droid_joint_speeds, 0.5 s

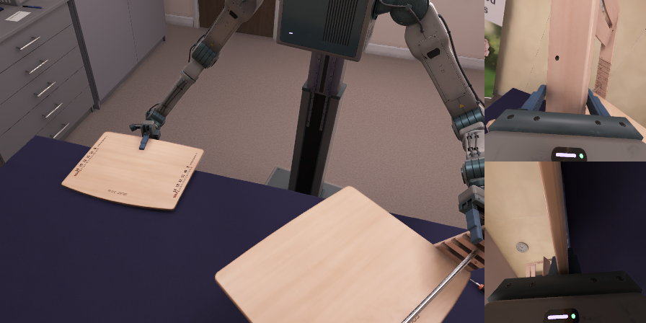R joints -8 35 38 -12 70 -49, 412 -571 12, 94 33 -1, -1 2 -100, 10. L joints 15 44 95 12 -23 51, 720 547 428, 99 15 -4, 16 -92 35, 75. Torso joints 862. Camera 1361 283 1067, -68 -30 -67, -42 91 2

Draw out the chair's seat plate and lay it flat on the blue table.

[0.03, -0.01, -0.05, -0.02, 0.03, -0.01, 1.00, 0.00, 0.00, 0.00, 0.00, 0.00, 0.00, 0.41, 0.000]
